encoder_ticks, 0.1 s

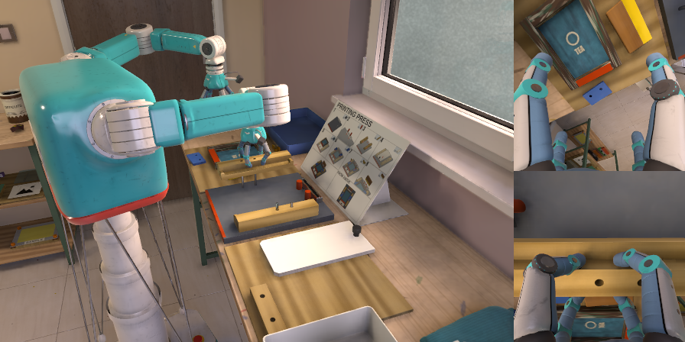R joints 87 24 -87 80 90 -76 -46, 469 -29 117, 0 0 -100, -49 87 0, 48, tips 0 -30 122, 30 0 123, 0 31 122, -32 0 123. L joints 88 57 -77 100 -82 86 -29, 471 211 235, 0 0 -100, 0 -100 0, 126, tips 0 73 123, 73 0 123, 0 -73 123, -73 0 123. Torso joints 464. Base. Camera -134 -1009 703, 46 75 -48, 84 -54 -3
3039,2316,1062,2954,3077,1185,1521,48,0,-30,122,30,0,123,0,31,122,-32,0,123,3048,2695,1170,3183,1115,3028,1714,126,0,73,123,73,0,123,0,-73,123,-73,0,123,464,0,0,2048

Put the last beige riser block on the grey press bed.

3029,2310,1059,2944,3071,1193,1516,33,0,-4,109,-7,2,102,0,-6,101,6,2,102,3048,2696,1170,3184,1115,3028,1714,126,0,73,123,73,0,123,0,-73,123,-73,0,123,465,0,0,2048
